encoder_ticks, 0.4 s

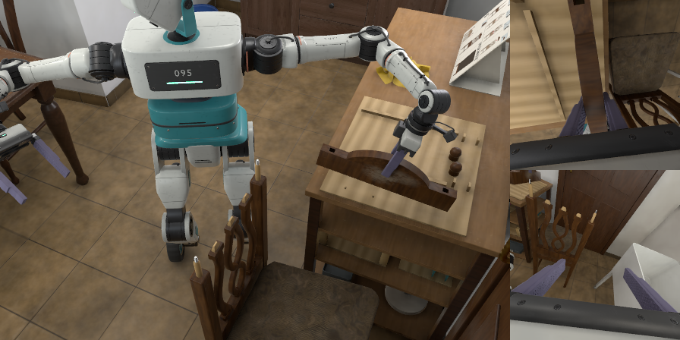R joints -40 75 57 112 -56 65 -64, 436 -346 1035, 52 67 -53, 85 -45 27, 128. L joints 77 97 -77 82 106 -96 -128, 306 579 899, -4 -27 -96, 92 -39 7, 34. Torso joints 314. Base. Camera 1215 184 1880, -69 0 -73, 3 100 -3
1590,2899,2691,3318,1408,2787,1318,128,2923,3157,1172,2985,3255,954,593,34,314,0,0,2048

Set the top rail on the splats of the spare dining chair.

1590,2898,2691,3318,1408,2788,1317,128,2937,3123,1201,2955,3417,920,718,0,314,0,0,2048
